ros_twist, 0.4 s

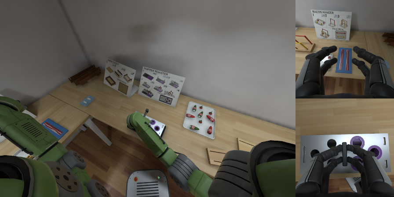R 468 -10 102, 39 -24 -89, -52 -86 1, 5, tips 19 -11 146, 18 10 146, -18 10 146, -18 -11 146. L 414 682 378, 35 74 -58, 91 -43 0, 40, tips 18 28 147, 18 -28 147, -18 -28 147, -18 28 147. Base. Camera 110 -2 807, 65 -3 -76, -5 -100 0

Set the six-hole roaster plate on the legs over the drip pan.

right_twist: {linear: {x: -0.001, y: 0.000, z: -0.026}, angular: {x: 0.00, y: 0.00, z: 0.00}}
right_gripper: {position: 0.000}
right_thumb: {thumb_x: 0.000, thumb_y: 0.000, thumb_z: 0.000}
right_index: {index_x: 0.000, index_y: 0.000, index_z: 0.000}
right_middle: {middle_x: 0.000, middle_y: 0.000, middle_z: 0.000}
right_ring: {ring_x: 0.000, ring_y: 0.000, ring_z: 0.000}
left_twist: {linear: {x: 0.000, y: 0.000, z: 0.000}, angular: {x: 0.00, y: 0.00, z: 0.00}}
left_gripper: {position: 0.040}
left_thumb: {thumb_x: 0.000, thumb_y: 0.000, thumb_z: 0.000}
left_index: {index_x: 0.000, index_y: 0.000, index_z: 0.000}
left_middle: {middle_x: 0.000, middle_y: 0.000, middle_z: 0.000}
left_ring: {ring_x: 0.000, ring_y: 0.000, ring_z: 0.000}
cmd_vel: {linear: {x: 0.000, y: 0.000}, angular: {z: 0.000}}
